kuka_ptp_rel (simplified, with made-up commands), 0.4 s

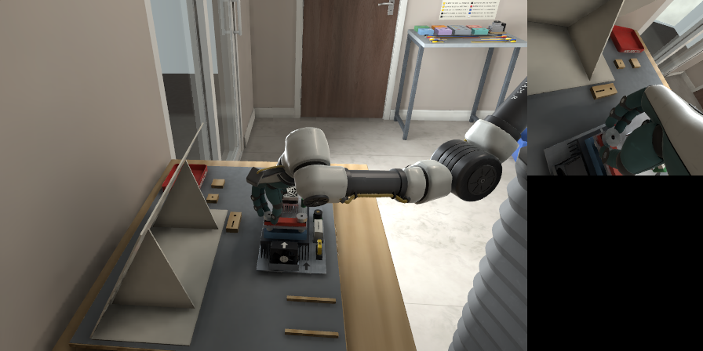R joints 34 -6 66 -39 -86 68, 575 -273 952, 0 1 -100, 39 -92 -1, 23, tips 15 28 125, 24 66 125, 7 66 125, -10 40 64, -22 40 55. Torso joints 454. Base. Camera 703 397 1466, -15 -84 -52, -98 19 -2

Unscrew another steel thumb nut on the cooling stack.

PTP_REL {A1 5.95, A2 -0.40, A3 -10.64, A4 -1.36, A5 -6.97, A6 17.49}
GRIP(23.1)
SET_ring({ring_x 0.1, ring_y 0.1, ring_z 1.8})
SET_little({little_x 0.5, little_y 0.0, little_z 2.8})
